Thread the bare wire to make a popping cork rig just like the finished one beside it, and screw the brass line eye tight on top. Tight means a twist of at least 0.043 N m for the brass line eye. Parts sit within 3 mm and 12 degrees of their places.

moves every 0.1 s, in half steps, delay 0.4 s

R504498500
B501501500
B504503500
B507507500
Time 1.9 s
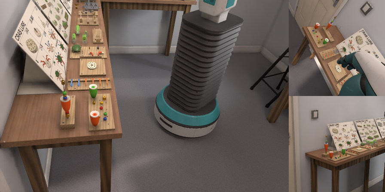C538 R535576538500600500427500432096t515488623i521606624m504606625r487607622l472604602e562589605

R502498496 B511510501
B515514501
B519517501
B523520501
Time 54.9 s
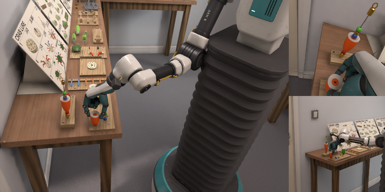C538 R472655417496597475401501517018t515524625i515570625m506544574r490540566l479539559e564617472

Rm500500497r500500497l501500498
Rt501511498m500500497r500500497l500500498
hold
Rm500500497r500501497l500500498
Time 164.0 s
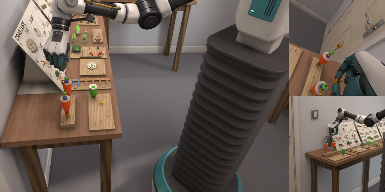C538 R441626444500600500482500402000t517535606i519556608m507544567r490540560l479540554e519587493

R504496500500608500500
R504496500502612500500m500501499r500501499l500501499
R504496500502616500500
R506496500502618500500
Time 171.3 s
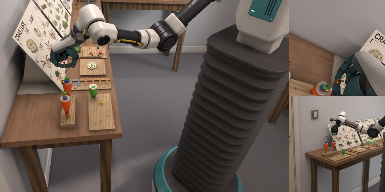C538 R441626446499600500400499509000t516535606i519556608m507545563r490542556l478542551e533602481

R504498500500510500500
R504498500500510500500
R504498500500510498500
R504498500500510498500
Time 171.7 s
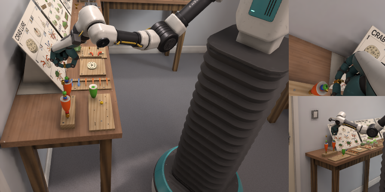C538 R441626446499600500401499516000t516535606i519556608m507545563r490542556l478542551e533602479

R504498500500510500500
R504498500500510500500
R504498500500510500500
R504498500500510500500
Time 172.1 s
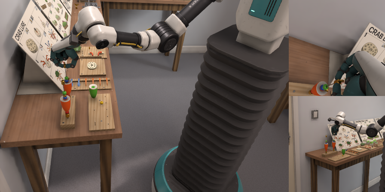C538 R441626446500600500403500523000t516535606i519556608m507545563r490542556l478542551e533601477

R504496500500510500500
R504496500500510498500t506518489r499501499
R504496498500510498500
R504496500500510500500
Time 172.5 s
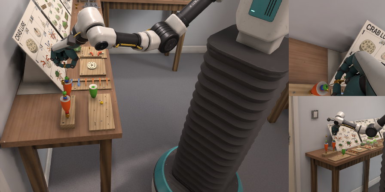C538 R441626446499600500404499529000t515535606i519556608m507545563r490542556l478542551e533601476

R504496500500498500500
R504496500500494500500
hold
hold
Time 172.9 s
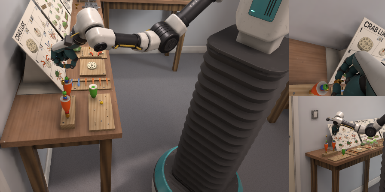C538 R441626446499600500406499535000t516535606i519556608m507545563r489543556l478542551e533600474

hold
Rt503512494i502489494
Rt500502499i500498499
Rt500498500i500502500
Rt500496501i500504500
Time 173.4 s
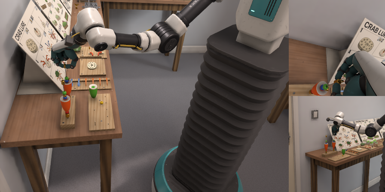C538 R441626446499600500405499532000t516535606i519556608m507545563r489543556l478542551e533601475

Rt500492500i499510500m500500502r500499501l500499501
Rt500488500i498514499m500499506r500499502l501498504
Rt501493499i499510499r500500505l500499503
Rt501498500i500504500m500500506r500499504l501498505
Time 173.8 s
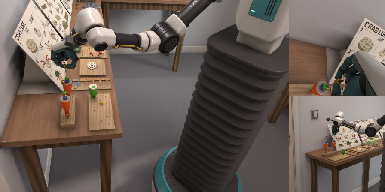C538 R441626446500600500405500532005t516532607i519559608m507545563r489543556l478542551e533601475

R502490502m500500506r500499507l500500503
R502476502i500499500l500500503
R504458502r500499504l500500502
R508440502r500500502
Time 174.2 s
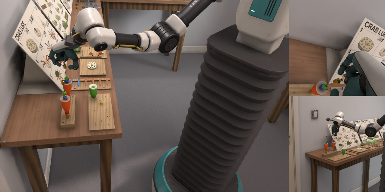C538 R441626446500600500405500532018t517524606i517570608m507544570r490541561l478540556e533601475

R522432505
R550440506l501500501
R574456509
R582470512
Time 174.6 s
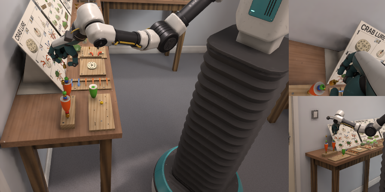C538 R442618446499600500405499532017t517524607i517569608m507544574r490540566l478540558e532599475

R573478513l500499501
R565484513
R556490511
R544492506
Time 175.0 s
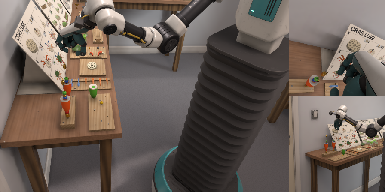C538 R455610448499600500405499532017t517524607i517569608m507544574r490541566l479540559e535603477

R532494503l501500500
hold
R508496500
hold
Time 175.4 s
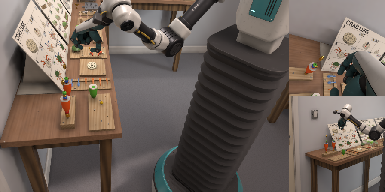C538 R464609450499600500405499532017t517524607i517569608m507544574r490541566l478539560e540608479

hold
hold
hold
hold
hold
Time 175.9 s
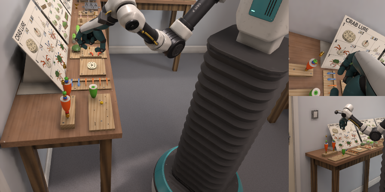C538 R465609450500600500405500532017t517524607i517569608m507544574r490541566l479539560e541608479

R494508506490492502500t500501500i500499500
R485520513478486503500t500505498i500495498m500500499r500500499l500500499
R477528519472480505500t500504500i500496500m500500501r500499500l501500500
R475530519468480505500t501505498i501495498m500500499r500500499l500500499
R475530515468478505500t500501501i500499501m500500501r500500501l500500501
R477532511466478504500t500502499i500496499m500500499r500500499l500500499
R478532509466478504500t500499501i500501501m500500501r500500501l500500501
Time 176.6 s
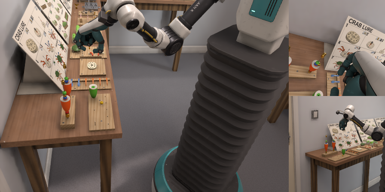C538 R462613452498599487403501523011t517528606i518565607m507544574r490540566l479539559e540609492

R476534509466478502500i500501501
R472534507466478502500
R470536503466478504500
R468540499470480505500
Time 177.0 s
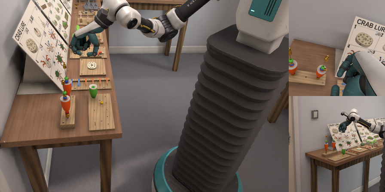C538 R457619454499595468400502510008t517530606i518563607m507544573r490540566l479539559e538604517

R466544494476486503500
R467544486486492503500
R471538479
R477530477498500502500
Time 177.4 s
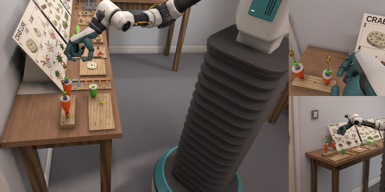C538 R451626454504586449400501494010t518529606i518565608m507544574r490540567l478539560e537598530

R485520481
R492510490
hold
hold
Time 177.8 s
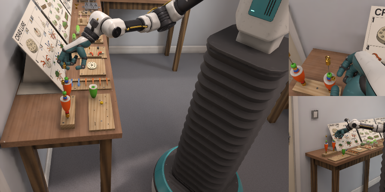C538 R445634450505582443400500491010t518529606i518565608m507544574r490540567l478539560e537602522

hold
hold
R502498496
R500500494500498498500
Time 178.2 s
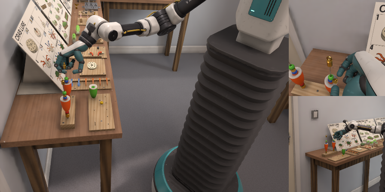C538 R444636449505582443400499491010t518529606i518565608m507544574r490540567l478539560e537603519

R496504492
R496506492
R496508492
R494504492
R494504492
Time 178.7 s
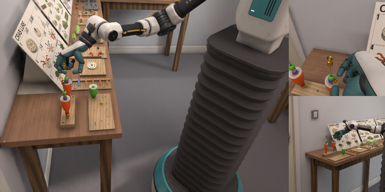C538 R444636448506582443400500490010t518529606i518565608m507544574r490540567l478539560e536603518

R498504494
R498502494
R500502496
R500502498
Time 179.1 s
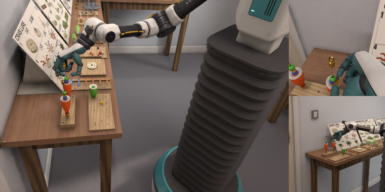C538 R442638447506582443400500490010t518529606i518565608m507544574r490540567l478539560e536604515

R502504498
R502504498
R502506498
R502506498
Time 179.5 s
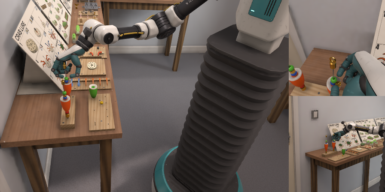C538 R441640446506582443400500490010t518529606i518565608m507544574r490540567l478539560e536604513

R504506498
R504502500
hold
R502496500
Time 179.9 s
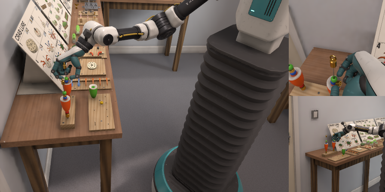C538 R441642446506582443400500490010t518529606i518565608m507544574r490540567l478539560e536604512

hold
hold
hold
Ri499501500
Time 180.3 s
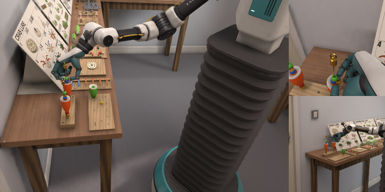C538 R441642446506582443400500490010t518529606i518565608m507544574r490540567l478539560e536605512

hold
hold
R502498502
R502498504
hold
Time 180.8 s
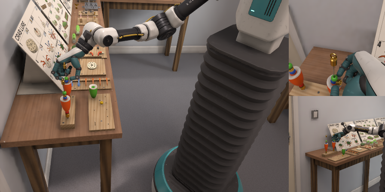C538 R441642446506582443400500490010t518529606i517565608m507544574r490540567l478539560e536605512

hold
hold
hold
hold
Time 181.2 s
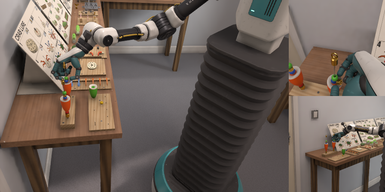C538 R441642446506582443400500490011t518529606i517565608m507544574r490540567l478539560e536604512

R504494500
R504492500
hold
R502496502
hold
R502500502
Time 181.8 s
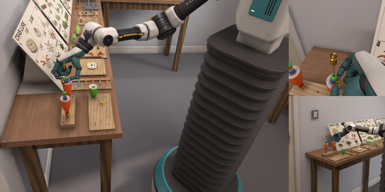C538 R441642446506582443400500490011t518529606i517566608m507544574r490540567l478539560e536604513

hold
hold
R502496498
hold
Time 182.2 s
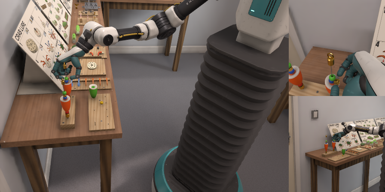C538 R441642447506582443400500490011t518529606i517566608m507544574r490540567l478539560e536604513

hold
R504496498
R504494496
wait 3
Rt500505500i501495500
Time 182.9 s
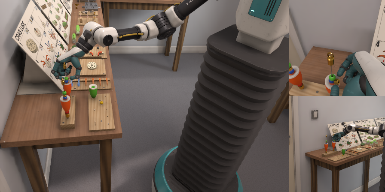C538 R441642446506582443400500490011t518529606i517566608m507544574r490540567l478539560e536604513

hold
Ri501495500
Ri500495500
Ri500495500
Rt500501500i501495500
